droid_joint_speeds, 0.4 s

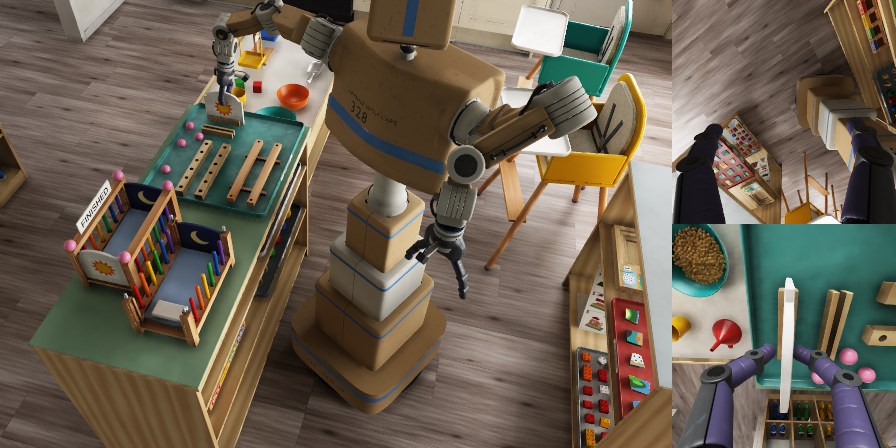R joints 124 114 -144 49 -57 4 4, 31 -760 105, 6 -11 -99, 87 49 0, 16, tips 0 -17 146, 0 16 147. L joints -18 146 15 119 -48 38 -118, 324 373 416, 0 0 -100, 0 -100 0, 126, tips 0 75 146, 0 -74 147. Torso joints 656. Base. Camera 1036 700 1439, -49 -43 -76, -69 72 4

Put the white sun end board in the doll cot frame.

[0.57, 0.13, -0.04, -0.38, -0.17, -0.32, -0.46, 0.95, 0.000, 0.013, -0.001, 0.000, -0.014, 0.001, 0.00, 0.00, 0.00, 0.00, 0.00, 0.00, 0.00, 0.00, 0.000, 0.000, 0.000, 0.000, 0.000, 0.000, 0.001, 0.000, 0.000, 0.000]
